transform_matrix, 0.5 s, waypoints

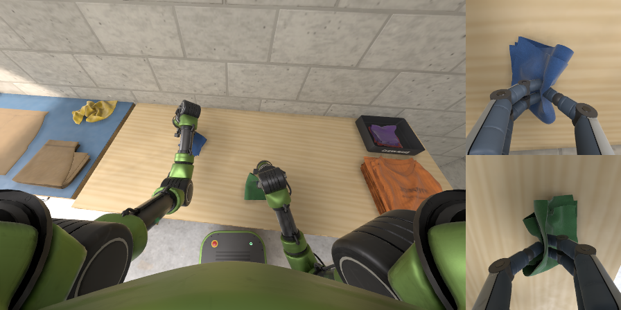R 391 -130 78, 9 0 -100, -100 2 -9, 0, tips 0 -8 143, 12 9 145, -12 9 145. L 655 255 80, 6 0 -100, 27 96 2, 0, tips 0 7 143, 12 -10 145, -12 -9 145. Base. Head 0 58. Camera 102 0 771, 53 0 -85, 0 -100 0
right matrix: -0.019 -0.996 0.087 0.391 -1.000 0.019 -0.004 -0.130 0.003 -0.087 -0.996 0.078; gripper: 0.000; thumb: 0.000 -0.008 0.143; index: 0.012 0.009 0.145; middle: -0.012 0.009 0.145
left matrix: -0.960 0.273 0.059 0.655 0.273 0.962 0.000 0.255 -0.056 0.016 -0.998 0.080; gripper: 0.000; thumb: 0.000 0.007 0.143; index: 0.012 -0.010 0.145; middle: -0.012 -0.009 0.145
base: 0.000 0.000 0.000
head: 0.000 1.011

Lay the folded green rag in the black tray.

right matrix: -0.035 -0.981 0.192 0.398 -0.999 0.034 -0.004 -0.132 -0.002 -0.192 -0.981 0.130; thumb: 0.000 0.006 0.136; index: 0.012 -0.003 0.140; middle: -0.012 -0.002 0.141
left matrix: -0.861 0.488 0.143 0.645 0.494 0.870 0.003 0.224 -0.123 0.073 -0.990 0.135; thumb: 0.000 -0.005 0.137; index: 0.012 0.002 0.140; middle: -0.012 0.002 0.140
